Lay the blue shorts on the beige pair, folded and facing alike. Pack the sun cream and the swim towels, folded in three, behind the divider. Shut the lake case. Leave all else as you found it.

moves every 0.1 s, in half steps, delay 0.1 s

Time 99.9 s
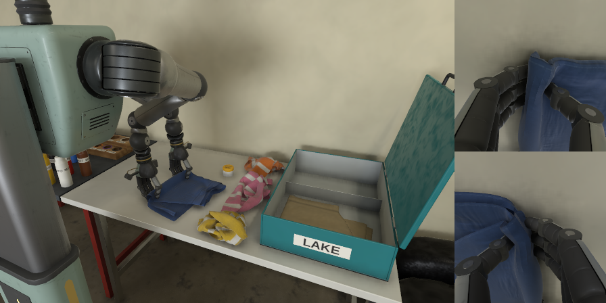C523 R421654497509599494418511555019t500471645i523502647m500507647r477509647e470541481 L445654538509599494582490444016t500526645i523494648m500492648r477491647e383535525

Rt500501500m500494500r500494500 Lt500498500r500508499
Rr500494500 Lt500493498i500505497m500506497r500505498
Rt500510498i500495498m500495498r500496498 Lt500483495i500509495m500510495r500508496
Rt500520494i500490496m500491495r500491495 L499502496t500475491i500513493m500514493r500512493
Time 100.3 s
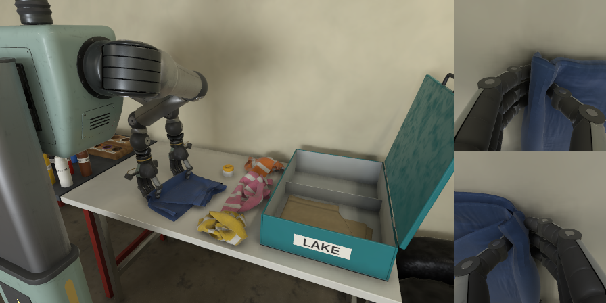C523 R421654497509599494418511556016t500470645i523501647m500503648r477504648e470541481 L445654538509599494582490444015t500528646i523496648m500496648r477495648e383535525

Rt500527490i500487494m500487493r500488493 Lt500474490i500513494m500514493r500512494
L500502497
hold
hold
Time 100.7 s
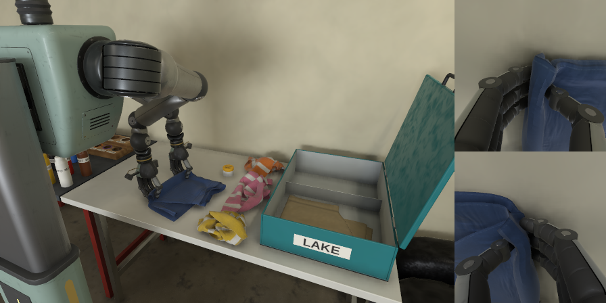C523 R421654497509599494418511556009t500475644i523496645m500502647r477501646e470541481 L445654537509599494582490444010t500524644i523499646m500496647r477497646e383535525

hold
hold
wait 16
R502482496500500500500 L502484496500500500500
R505462494499498498500 L507462493499500498500
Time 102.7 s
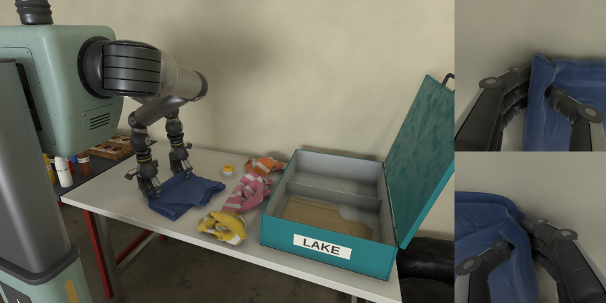C523 R421653497510599494418511555009t500475644i523496645m500502647r477501646e470541481 L445654537509599494582490444009t500524644i523499646m500496647r477497646e383535525

R506444491498498497500i500493496e512458506 L510444490498498497500
R509430489497498495500 L512430489497498495500
R511426488498498494500e506444508 L514424488497498495500
R512424486498498494500e501430509 L514422488497496495500
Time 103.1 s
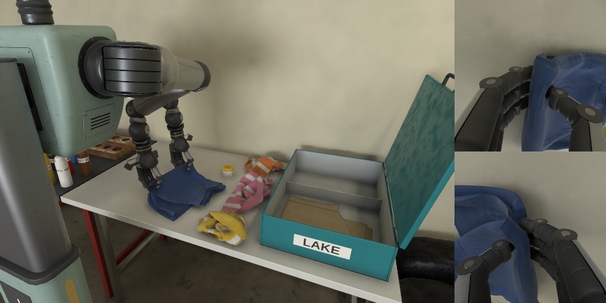C523 R423641496512599492417514554008t500476644i523495645m500502647r477500645e473533483 L448641536512599492583486445008t500523644i523500646m500497647r477498646e380528528

R517424486497498495500e506424505 L517422486
R520430483496496498500 L518428487499496498500
R523430481499494498500e515418494 L521430485499494498500
R528428480499494498500e510398490 L525428483499494498500
